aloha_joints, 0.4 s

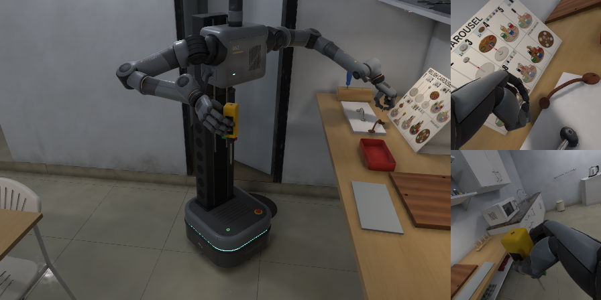R joints -49 57 24 143 12 -31 121, 473 -380 266, 71 51 -49, 61 -79 7, 36, tips 23 18 124, 26 71 125, 6 70 124, -14 67 120. L joints -7 85 -12 97 63 -38 32, 537 568 82, 0 0 -100, -97 -24 0, 0, tips 17 -35 108, 25 -53 109, 6 -44 69, -13 -41 62. Torso joints 679. Base. Camera 1213 -1020 702, -67 56 -48, 64 77 -1
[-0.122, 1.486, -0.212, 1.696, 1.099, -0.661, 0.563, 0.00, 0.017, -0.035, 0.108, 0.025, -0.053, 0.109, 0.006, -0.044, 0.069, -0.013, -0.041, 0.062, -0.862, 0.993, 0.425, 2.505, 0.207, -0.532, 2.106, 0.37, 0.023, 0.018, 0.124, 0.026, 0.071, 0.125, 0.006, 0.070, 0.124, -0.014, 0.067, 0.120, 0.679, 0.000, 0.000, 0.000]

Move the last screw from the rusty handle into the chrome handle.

[-0.433, 1.501, 0.003, 1.802, 0.853, -0.720, 0.999, 0.00, 0.018, -0.038, 0.106, 0.025, -0.051, 0.108, 0.006, -0.044, 0.069, -0.013, -0.041, 0.062, -0.865, 0.994, 0.430, 2.506, 0.209, -0.533, 2.106, 0.21, 0.025, 0.049, 0.116, 0.024, 0.054, 0.121, 0.006, 0.061, 0.121, -0.014, 0.063, 0.119, 0.679, 0.000, 0.000, 0.000]
